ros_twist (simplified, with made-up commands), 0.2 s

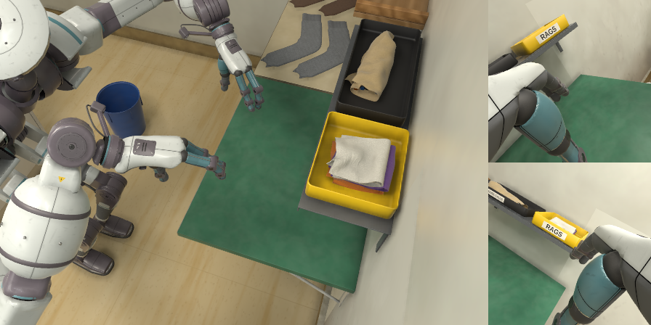R 686 -119 1174, 33 23 -91, 90 21 38, 119, tips 21 -14 152, 30 128 154, 6 131 155. L 669 242 1048, 16 -20 -97, -81 53 -25, 119, tips 21 14 151, 30 -130 154, 6 -130 155. Base. Camera 962 -535 1918, -19 53 -83, 95 32 -1

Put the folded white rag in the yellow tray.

finished: true
